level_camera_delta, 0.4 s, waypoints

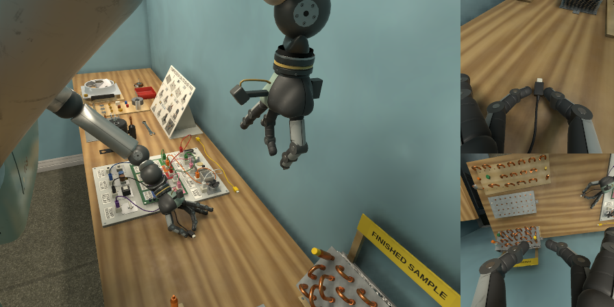R 101 285 465, 0 100 0, -38 0 93, 27, tips 0 -23 145, 23 103 129, 0 21 147, -23 103 129. L -106 790 763, 60 63 -49, -67 6 -74, 19, tips 0 20 145, 23 -103 129, 0 -17 146, -23 -102 129. Base. Camera 807, 3 53 85, 100 -5 0

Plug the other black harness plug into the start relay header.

R500500501500500500501t500500500i500500500m500500500r500500500 L500502501501500500481t500456470i500509507m500556451r500508507 B500500500
